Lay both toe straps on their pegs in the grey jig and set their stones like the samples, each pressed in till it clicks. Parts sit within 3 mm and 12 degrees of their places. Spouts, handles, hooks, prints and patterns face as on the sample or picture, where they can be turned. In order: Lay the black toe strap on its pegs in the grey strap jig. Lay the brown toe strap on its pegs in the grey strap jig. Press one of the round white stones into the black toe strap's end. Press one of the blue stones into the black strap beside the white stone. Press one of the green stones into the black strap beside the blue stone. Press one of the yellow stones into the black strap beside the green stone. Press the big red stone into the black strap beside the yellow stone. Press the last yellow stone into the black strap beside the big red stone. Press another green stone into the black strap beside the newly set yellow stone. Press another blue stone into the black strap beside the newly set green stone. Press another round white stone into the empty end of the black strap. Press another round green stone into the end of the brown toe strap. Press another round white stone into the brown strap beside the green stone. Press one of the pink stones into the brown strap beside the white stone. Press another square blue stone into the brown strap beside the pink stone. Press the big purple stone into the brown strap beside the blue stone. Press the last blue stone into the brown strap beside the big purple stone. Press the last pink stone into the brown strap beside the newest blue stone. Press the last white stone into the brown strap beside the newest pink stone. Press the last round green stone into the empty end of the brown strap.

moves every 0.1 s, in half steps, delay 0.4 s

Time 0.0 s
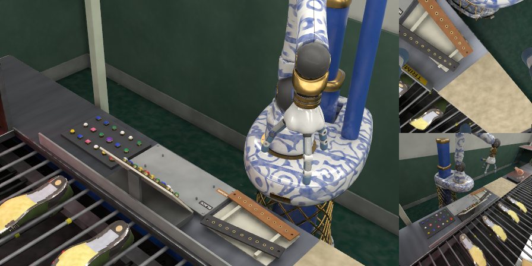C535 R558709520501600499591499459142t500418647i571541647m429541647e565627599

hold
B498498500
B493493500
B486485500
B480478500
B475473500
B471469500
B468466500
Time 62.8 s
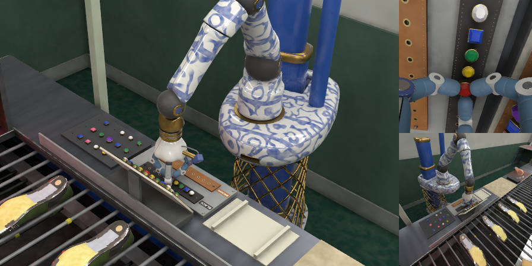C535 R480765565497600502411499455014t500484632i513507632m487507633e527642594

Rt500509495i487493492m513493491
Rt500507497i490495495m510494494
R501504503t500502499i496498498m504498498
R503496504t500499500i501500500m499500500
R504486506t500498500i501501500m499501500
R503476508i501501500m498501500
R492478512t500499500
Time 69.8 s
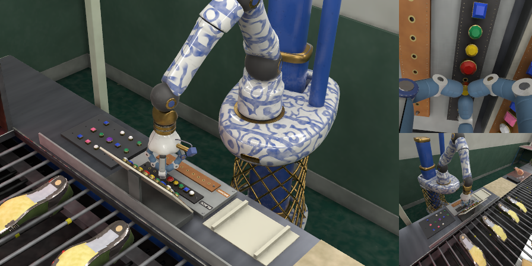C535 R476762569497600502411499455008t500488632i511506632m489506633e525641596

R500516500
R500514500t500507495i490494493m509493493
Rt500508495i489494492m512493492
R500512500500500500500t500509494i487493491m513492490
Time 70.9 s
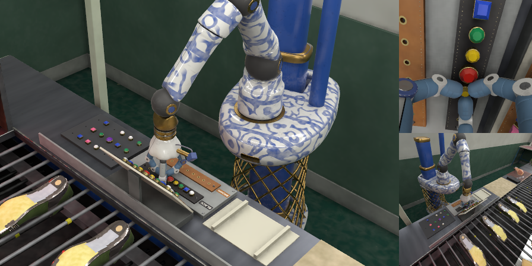C535 R476766569497600502411498455009t500488631i511506631m489506632e524643594

R474484525502500501500i504503501
R458490540t500496501m496502501
R443494554i502502501
R430498566501500503500
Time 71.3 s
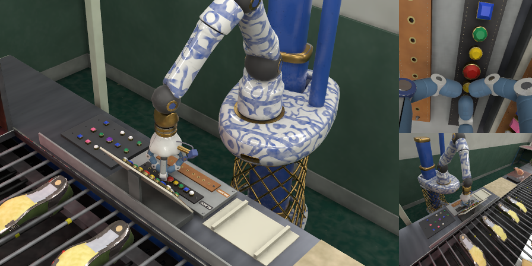C535 R476763570497600502411498455011t500486631i512507631m488507632e525641596

R422500573
R421500575
R419500576
R419500576501500503500
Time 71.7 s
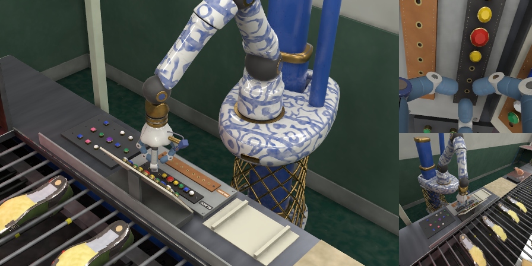C535 R468761578497600502411498455021t500481632i516509632m484509633e522640599

R421502577
R421502577
R422500573501500503500
R430500566
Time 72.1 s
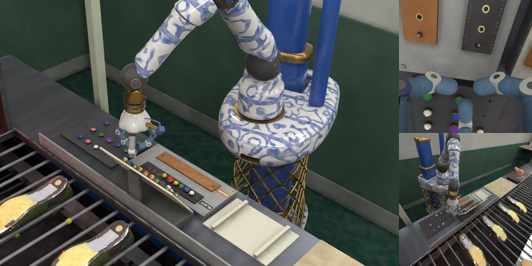C535 R451761595496600503411498455022t500481632i516510633m484509633e511643604

R443500554503502504500
R459500538
R475500524501500503500
R488500512
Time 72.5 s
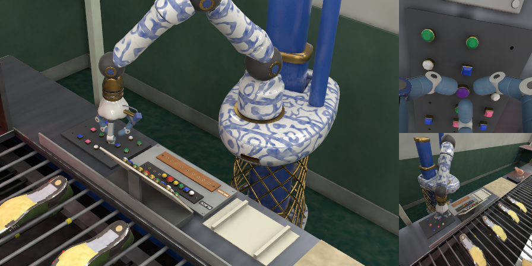C535 R433761611495600503411497455022t500481632i516510633m484509633e500647610

hold
hold
hold
R501516498
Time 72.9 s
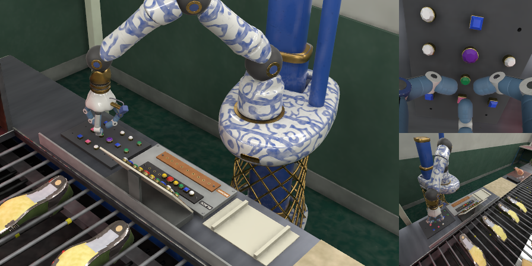C535 R424761620493600504411496455022t500481632i516510633m484509633e493651613

R501534498
R501534498
R503522499
R502510501
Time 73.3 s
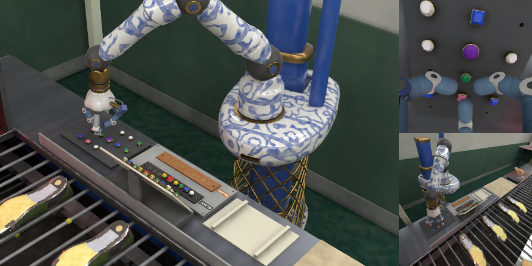C535 R423761621493600505411496455022t500481632i516510633m484509633e493651613

hold
R500500500
hold
Rt500503500i498498500m503499500
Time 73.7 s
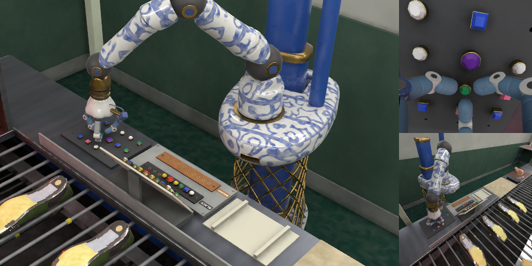C535 R424767621493600505411496455022t500481632i516510633m484509633e491654612

Rt500506500i496497500m505497500
Ri496497500
Rt500504500i495497500m505497500
Rt500504500i495498500m505497500
Rt500504500i495498500m505497500
Rt500501499i497499498m503498498
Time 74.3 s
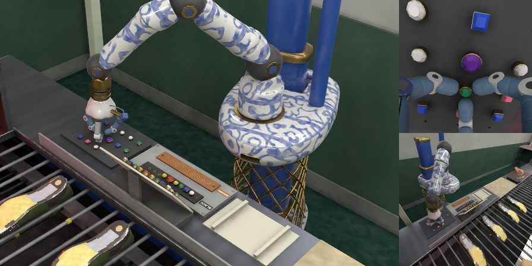C535 R424767621493600505411496455018t500483632i515508633m486509633e490654612

Rt500502497i495497495m505497495
R500500500i495497495e502504492
R500488500
R502474496t500503498m505497496
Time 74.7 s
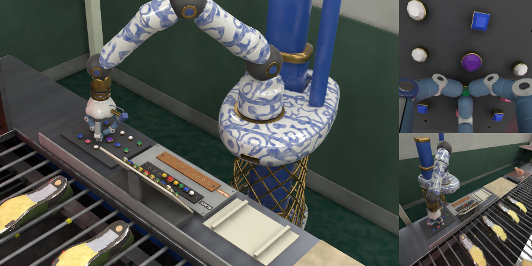C535 R424767621493600505411496455009t500488633i511506634m489506634e490654612

R510466489t500504498m506497496
R522468477t500505497i494496496m507496495
R539476461499500497500i493496495
R552484447t500506496m508495494
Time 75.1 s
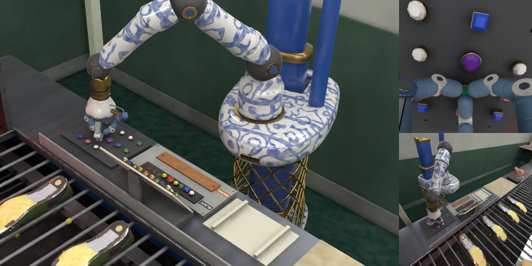C535 R424766621493600505411496455008t500487632i510506632m490506633e491654611

R564490437i492495494
R569494431m509495494
R572498428499500497500
R572500428
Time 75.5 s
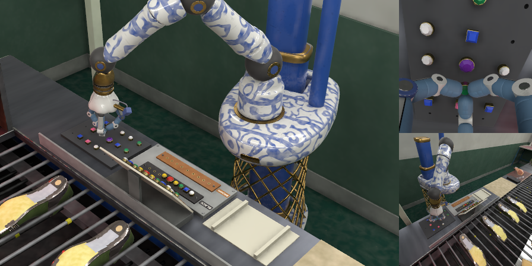C535 R428760616493600504411496455008t500487632i511506632m490506632e497649610

R572500428499500497500
R574500429
R574500429499500497500
R572500430
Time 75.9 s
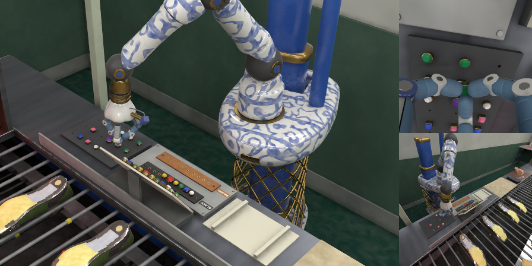C535 R443759601494600504411496455008t500487632i511506632m490506633e508644606

R562504437499500497500
R552510447
R537510465497500496500
R524508478
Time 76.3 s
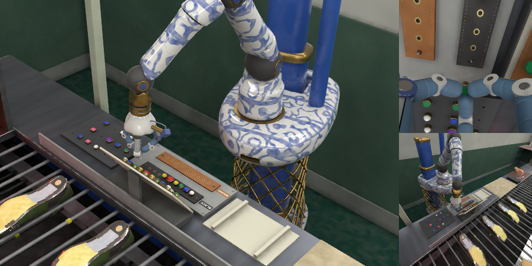C535 R459759586495600503411497455008t500487632i511506632m490506633e518641601

R510504489
hold
hold
hold
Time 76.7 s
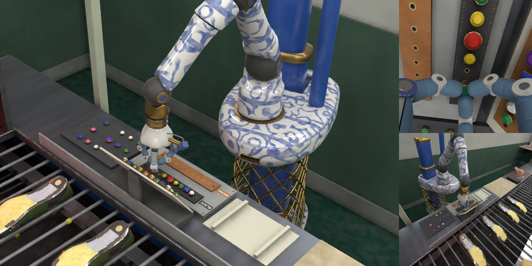C535 R470761574497600503410498455008t500487632i511506632m490506633e523641598

R500508500t500507495i492494494m508494493
R500516500
R500516500
R500514500
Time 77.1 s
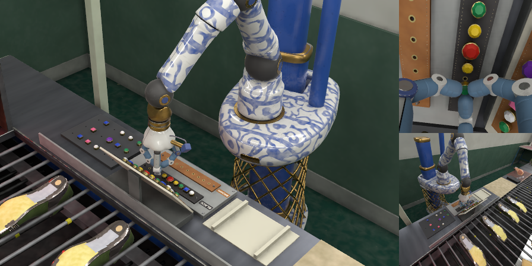C535 R472761573497600502410498455008t500487632i511506632m490506633e524641598

R499518502
R499520502
R500514500
Rt500508495i491494493m509493493
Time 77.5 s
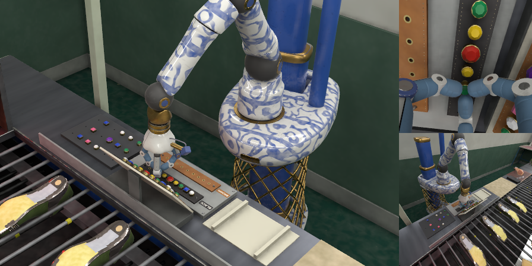C535 R472764573497600502410499456008t500487632i511506632m490506633e522642596

Rt500509495i489493493m511493493
Rt500510494i488493491m512492491
Rt500508496i491494494m509494494
R501504503t500503499i497498498m503498498
